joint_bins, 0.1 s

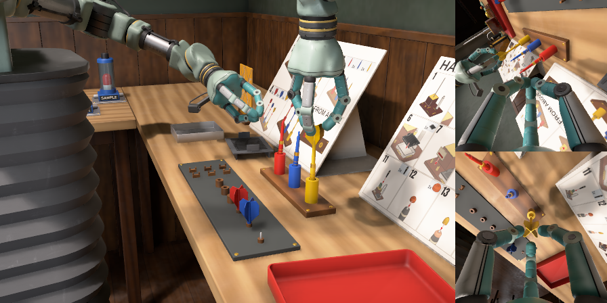R joints 107 32 -120 89 -97 76 -69, 567 -185 944, 7 6 -100, 16 -99 -5, 26, tips 0 -21 146, 18 11 147, -19 10 147. L joints 75 39 -101 81 -26 36 75, 582 51 906, 19 -91 -38, -7 37 -93, 0, tips 0 7 147, 7 -4 147, -7 -4 147. Torso joints 364. Base. Camera 82 -823 1164, 42 85 -32, 89 -45 -1

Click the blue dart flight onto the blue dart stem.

132 135 127 146 122 129 157 47 128 128 128 128 128 128 128 128 128 128 128 128 128 128 128 128 0 128 128 128 128 128 128 128 128 128 128 128 128 128
